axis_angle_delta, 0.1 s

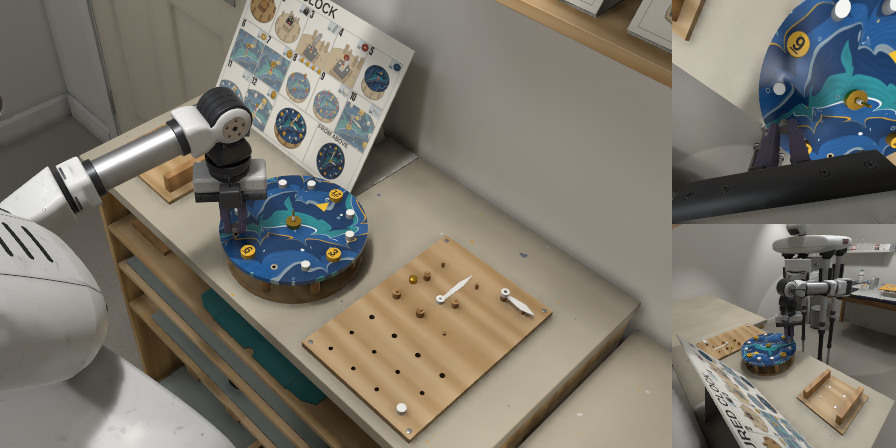R 694 224 78, -1 0 -100, 64 -77 -1, 13. Base. Camera 23 -420 1020, 58 39 -72, 57 -82 2

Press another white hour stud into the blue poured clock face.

position: -0.1 -0.1 -1.0; gripper: 0.6
base: 0.0 0.0 0.0
